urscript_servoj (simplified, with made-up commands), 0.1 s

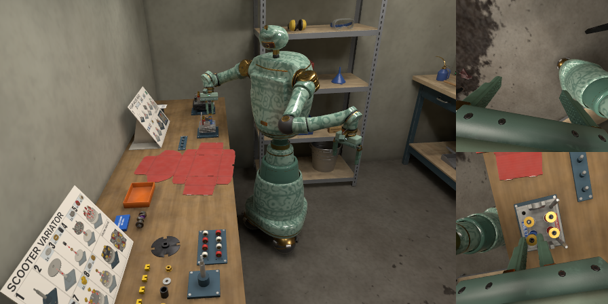R joints 21 67 -12 137 115 -113 33, 349 -285 133, 15 22 -96, 82 -57 0, 19. L joints 69 14 95 120 64 132 0, 154 573 83, 0 0 -100, 0 -100 0, 110. Torso joints 347. Base. Camera 1403 1322 832, -53 -72 -46, -79 61 -4
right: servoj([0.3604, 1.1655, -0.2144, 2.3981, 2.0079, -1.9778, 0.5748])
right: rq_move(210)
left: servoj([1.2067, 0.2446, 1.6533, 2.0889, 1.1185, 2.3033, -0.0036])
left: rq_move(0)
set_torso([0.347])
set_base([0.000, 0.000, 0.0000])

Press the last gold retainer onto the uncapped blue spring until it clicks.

right: servoj([0.3284, 1.1534, -0.2085, 2.3936, 1.9721, -1.9644, 0.5549])
right: rq_move(255)
left: servoj([1.2070, 0.2442, 1.6531, 2.0898, 1.1183, 2.3033, -0.0039])
set_base([0.000, 0.000, 0.0001])
